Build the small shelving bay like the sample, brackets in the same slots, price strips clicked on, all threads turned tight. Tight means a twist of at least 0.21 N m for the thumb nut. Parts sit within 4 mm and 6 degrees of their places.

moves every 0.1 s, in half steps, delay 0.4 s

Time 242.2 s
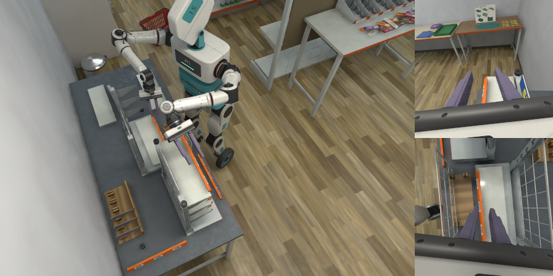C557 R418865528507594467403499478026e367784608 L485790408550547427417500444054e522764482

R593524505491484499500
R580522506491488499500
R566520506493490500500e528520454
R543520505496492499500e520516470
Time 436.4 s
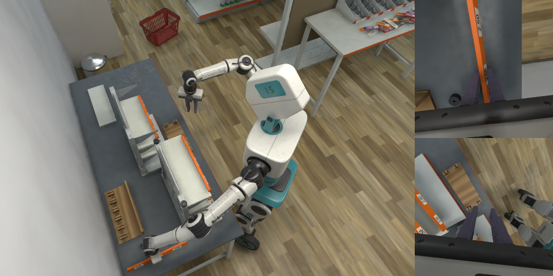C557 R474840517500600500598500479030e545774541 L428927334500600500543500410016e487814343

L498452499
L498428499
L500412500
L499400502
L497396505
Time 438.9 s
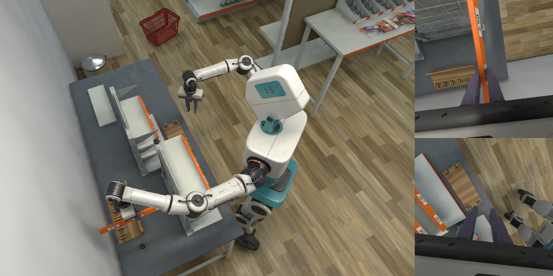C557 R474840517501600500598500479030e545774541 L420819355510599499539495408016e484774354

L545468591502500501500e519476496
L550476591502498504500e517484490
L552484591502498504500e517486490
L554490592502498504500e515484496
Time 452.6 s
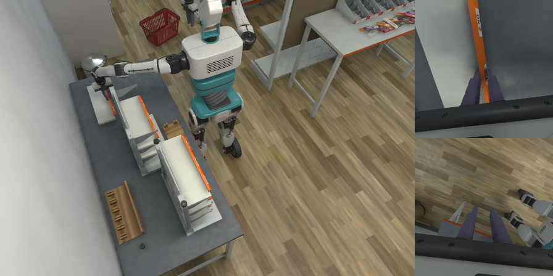C557 R465840715501600500565500424030e536774692 L316915606501600500591499542016e370811572

L552422552498512499500
L555424551498512499500
L555424551498514499500
L556422552499512497500
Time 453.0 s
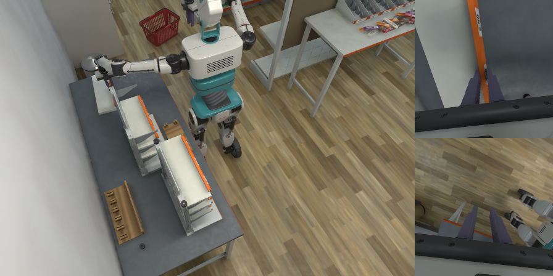C557 R465840715501600500565499424030e536774692 L325898616502600499594499533016e370803566

L557424551499512497500e501476513
L559424549501512498500e499474519
L560424547500512500500e500476522
L560422547498512499500e502474526
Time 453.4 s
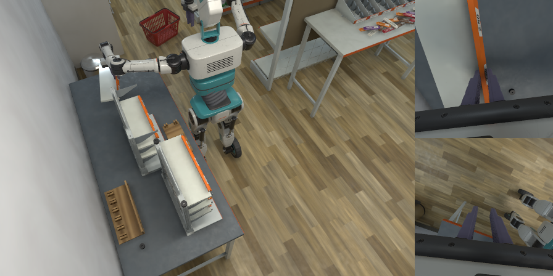C557 R465840715501600500565499424030e536774692 L337882627502600497597498524016e370798565

L558422546499510497500e503468531
L558422546501510498500
L559422545502510501500
L560422543502510501500
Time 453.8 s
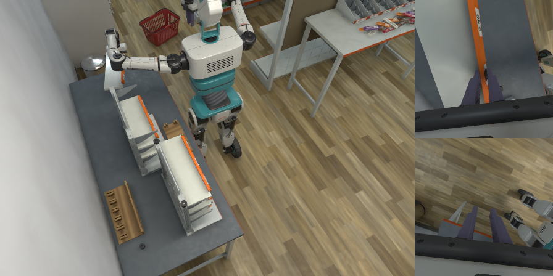C557 R465840715501600500565500424030e536774692 L350865638504600497599497515016e370793568

L560422543501510498500
L559422545501510498500
L559422545501508498500
L559420542503508499500
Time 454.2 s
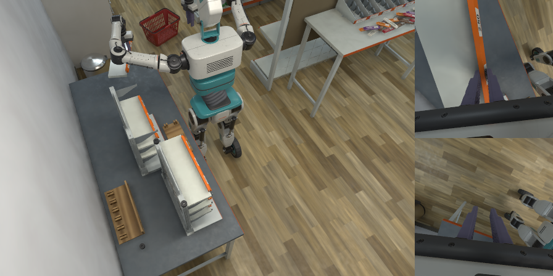C557 R465840715501600500565500424030e536774692 L363849648505600497600495508016e371787575

L559420542503508499500
L559420542503508499500e528456545
L559422542503508499500e532454546
L554426538504506501500e531460543
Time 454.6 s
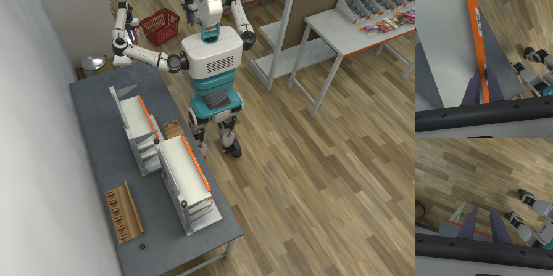C557 R465840716501600500565500424030e536774692 L376832657507600497600493501016e374779585

L544434535504506501500e530466537
L533450527
L524466518502502501500
L512482508
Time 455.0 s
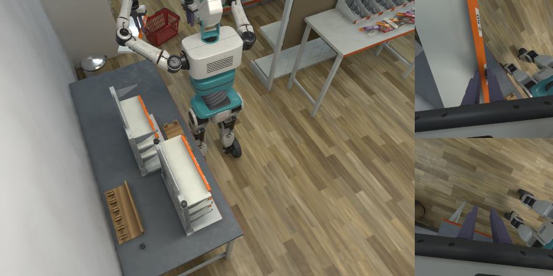C557 R465840716501600500565500424030e536774692 L387817665508600498600492495016e380770595

L503492502
hold
hold
hold
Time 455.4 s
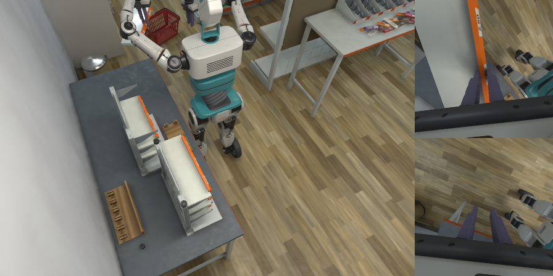C557 R465840716501600500565500424030e536774692 L396806671508600499599492492016e385765602

B499500500
B498500501
B498500502
B497500503
B496500504
B496500505
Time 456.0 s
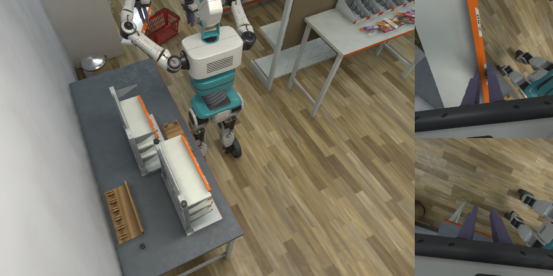C557 R465841715501600500565500424030e537774692 L396805672508600500599492492016e386765602

B495500506
B494500506
B493500507
B493500507
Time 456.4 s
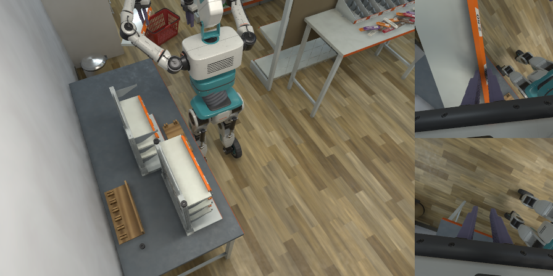C557 R465840714501600500566500425030e536774691 L396805669508600500599492493016e386765599

B493500508
B492500509
B491500509
B490500510
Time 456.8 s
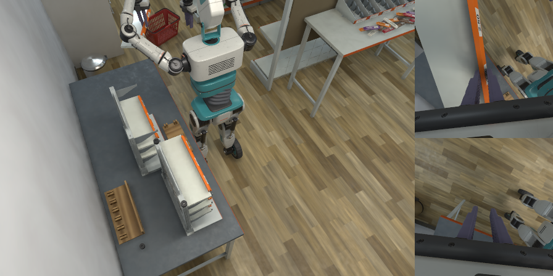C557 R463840710501600500567500426030e535774689 L395805664508600500600492495016e387765595

B490500510
B490500510
B490500511
B490500511
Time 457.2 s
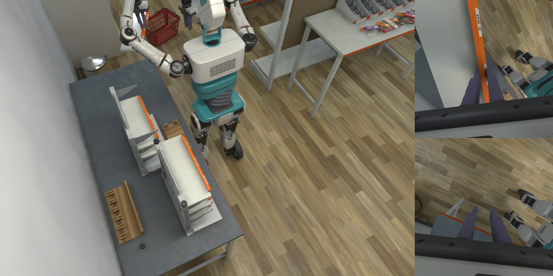C557 R461840706501600500569500428030e534774687 L395805658508600500600492498016e388765588

B490500511
B489499511
B489499511
B489500511
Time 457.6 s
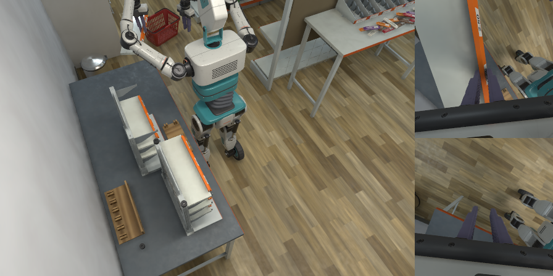C557 R459840700501600500572500430030e533774683 L394805650508600500600492501016e390765581

B490500511
B490500511
B490500511
L500496500 B490500510
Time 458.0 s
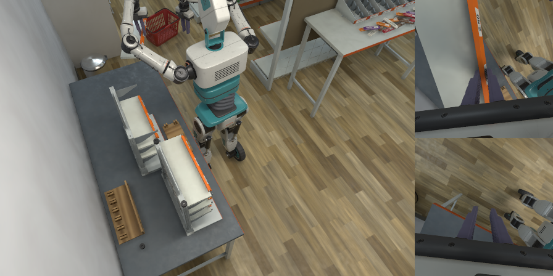C557 R458840694501600500574500433030e531774680 L394805642508600501600492504016e393765572

B490500510
B491500509
B492500509
B492500508
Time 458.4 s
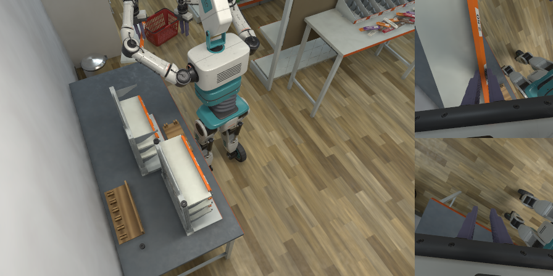C557 R456840688501600500576500435030e530774677 L394805634508600501599492508016e395765564

B492500508
B493500507
B494500507
B495500506
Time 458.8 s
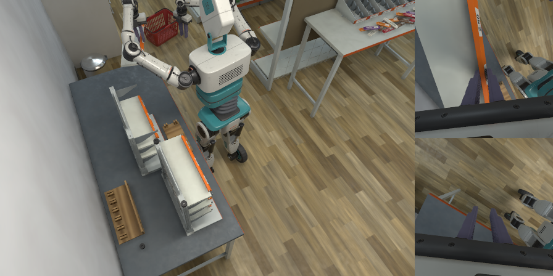C557 R455840683501600500578500437030e529774674 L395805627508600501599492511016e397765557

B496500505
B496500504
B497500503
B498500502
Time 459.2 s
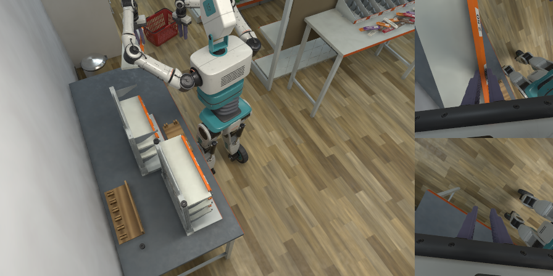C557 R454840679501600500579500439030e528774671 L395805622508600501599492513016e399765552

B498500501
hold
B500500501
B500500501
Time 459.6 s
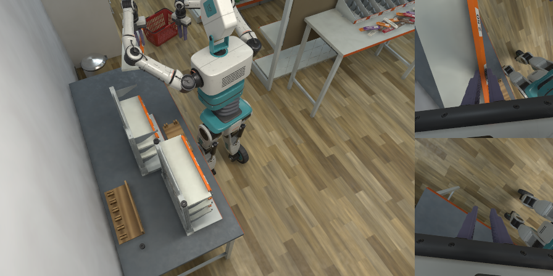C557 R454840677501600500580500440030e528774670 L395805619508600502599492514016e400765549

B498500502
B497500503
B496500504
B496500504
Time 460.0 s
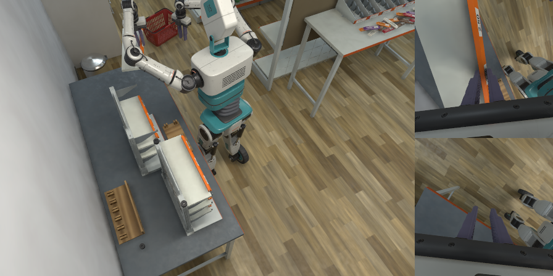C557 R453840677501600500580500440030e528774670 L395805619508600502599492514016e401765548

B495500505
B494500506
B493500507
B493500508
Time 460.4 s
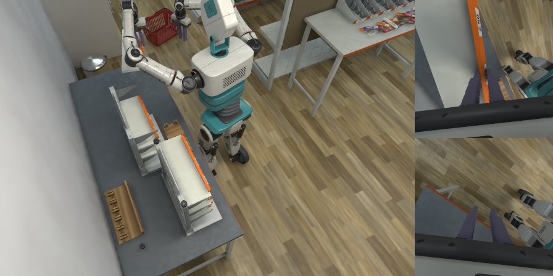C557 R453840675501600500581500441030e528774669 L396805616508600502598492515016e402765547

B492500508
B492500509
B491500509
B491500510
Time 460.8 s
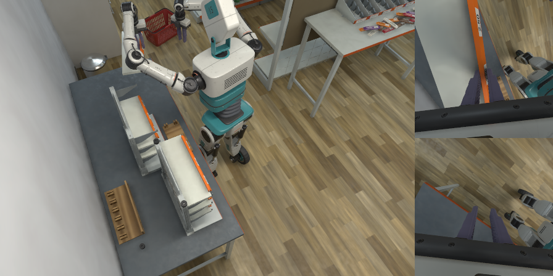C557 R453840671501600500582500442030e527774667 L396805612508600502598492517016e403765542

B490500510
B490500510
B490500510
B490499511
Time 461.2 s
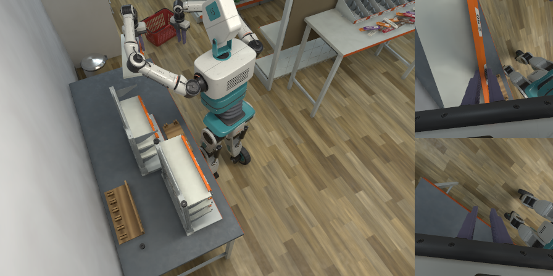C557 R452840667501600500583500444030e527774664 L397805606508600502598492519016e406765536

B489499512
B489500511
B489500511
B490500511
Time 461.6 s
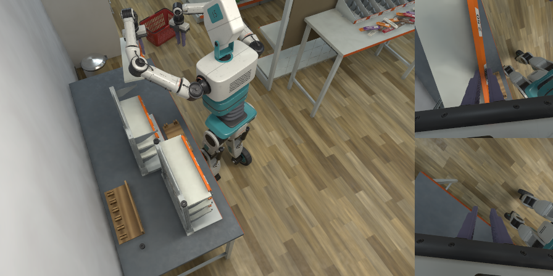C557 R451840661501600500585500447030e526774661 L398805598508600502597492523016e409765529

B490500511
B490500511
B490500511
B490500510
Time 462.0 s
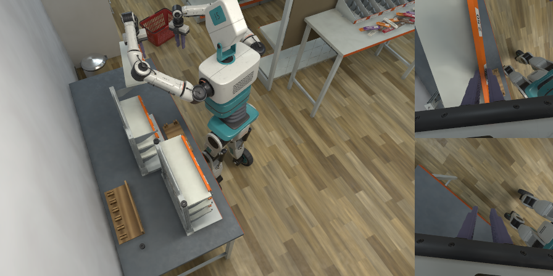C557 R451840654501600500587500451030e526774657 L400805590508600503596492526016e414765521

B490500509
B491500509
B492500509
B492500508
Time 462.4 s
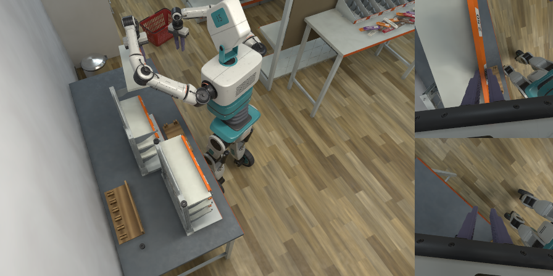C557 R450840648501600500589500453030e525774654 L402805582508600503595492529016e418765514

B493500508
B494500507
B494500506
B495500505
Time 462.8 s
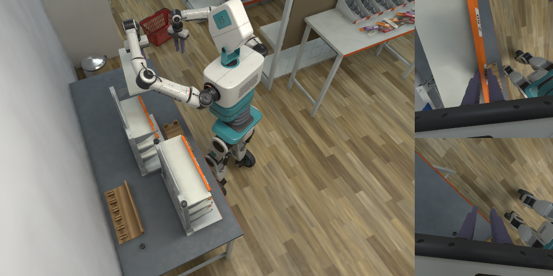C557 R450840643501600500590500456030e525774650 L404805576508600503594492532016e422765508

B496500505
B496500504
B497500503
B498500502
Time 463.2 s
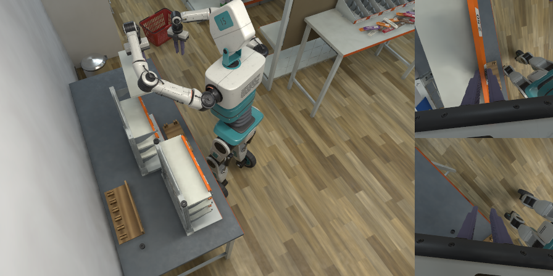C557 R450840640501600500591500458030e525774648 L405805571508600503594492534016e425765504

hold
B497500503
B488500512
B476499525
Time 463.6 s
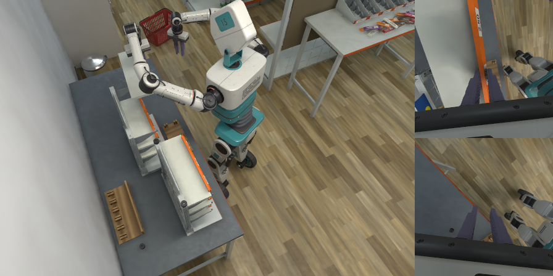C557 R450840637501600500591500459030e525774647 L406805568508600503593492535016e426765501

B471499530
L504494493501500503500 B477500523
hold
hold
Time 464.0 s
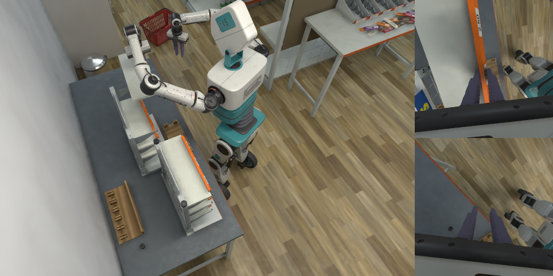C557 R450841635501600500592499460030e525774645 L407806566508600503593492536016e429765498

hold
hold
hold
hold
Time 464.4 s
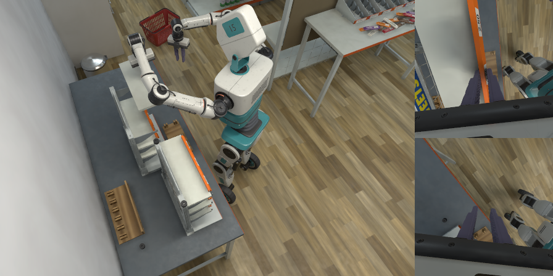C557 R452840622500600501594500466030e525774637 L413805550507600504590492542016e439765484

hold
hold
hold
hold
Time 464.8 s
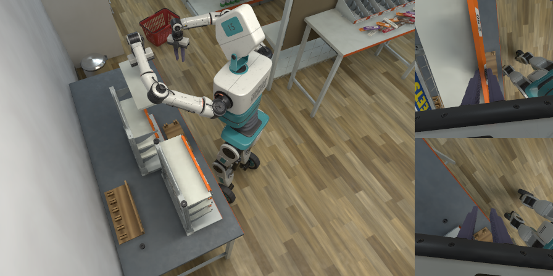C557 R451840623501600500594500466030e525774638 L413805551507600504590492542016e438765485

hold
L497512469
L495526436
L493536413502498501500
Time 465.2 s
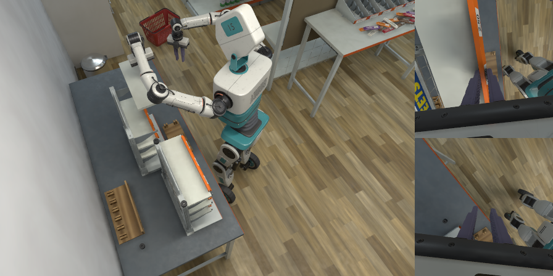C557 R451840623501600500594500466030e525774638 L413805551507600504590492542016e438765485

L492540405
L493540411498500499500
L494536423499500497500
L495532446499500497500
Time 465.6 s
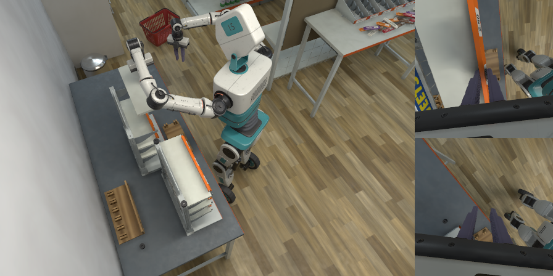C557 R451840623501600500594500466030e525774638 L412810542507600504590492542016e438767478

L496526466
L498514484
hold
hold
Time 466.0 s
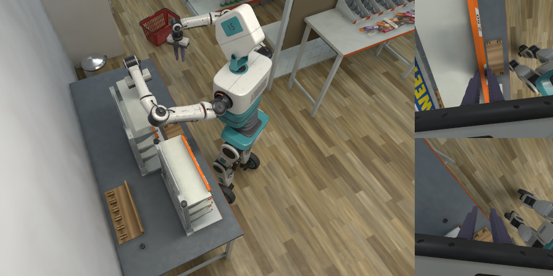C557 R451840623501600500594500466030e525774638 L410819523508599506590490543016e439776460

hold
hold
hold
L496498499
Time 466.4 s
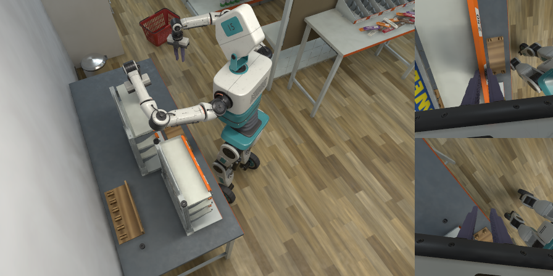C557 R451840623501600500594500466030e525774638 L410822520509599505590490542016e440779456

L492502497
L491504496
L492504494
L493504496
L495506497
L497506501
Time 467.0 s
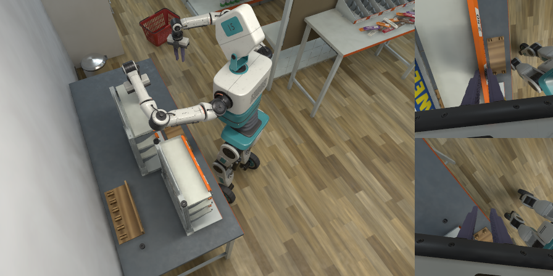C557 R451840623501600500594500466030e525774638 L409823520509599505590490542016e440779456

L500508500
L500508500
L498508499
L498506499498500503500
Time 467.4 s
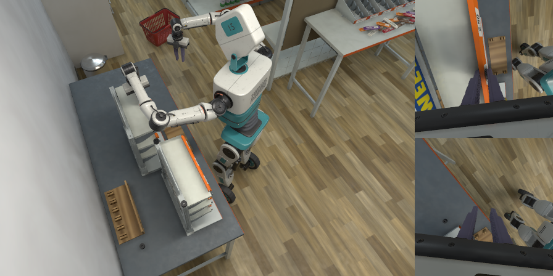C557 R451840623501600500594500466030e525774638 L407824519509599505590490542016e440780456

L500506500497500505500
L502504501497500505500
L500502500497500505500
L498502499
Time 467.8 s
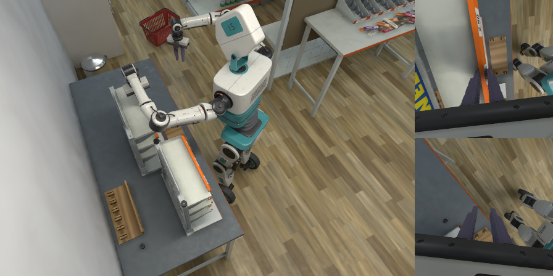C557 R451840623501600500594500466030e525774638 L407827519509599505590490542016e440781455

L500502500498500506500
L500502500e504492498
L500500500497500505500
L500502500
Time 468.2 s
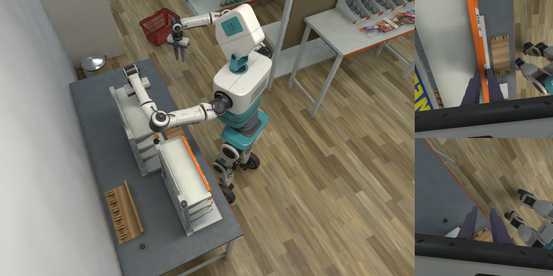C557 R451840623501600500594500466030e525774638 L407828519506600503590493543016e440781455

L500506500498500503500
L501506498
L501504498499500502500
hold
